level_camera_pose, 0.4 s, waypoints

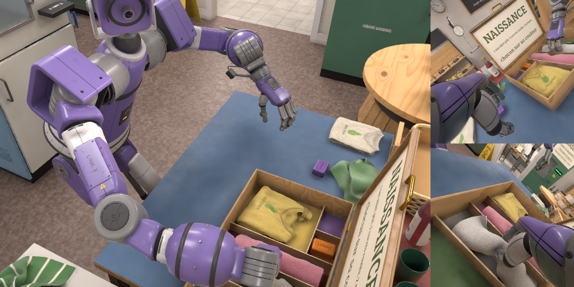R 115 860 478, 7 99 -7, 29 5 95, 2, tips 21 44 122, 22 64 127, 2 58 125, -13 52 122. L 180 719 907, 10 99 -10, -71 14 69, 52, tips 15 -14 124, 21 -80 125, 4 -80 125, -13 -81 122. Base. Camera 1699, 0 66 75, 100 0 0
R529715370507599493529505595002t500500500i500500500m500500500r500500500 L545680477510599490429514569052t500500500i500500500m500500500r500500500 B500500500

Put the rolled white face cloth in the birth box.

R529715369506599491532506594000t501534479i498468486m502487493
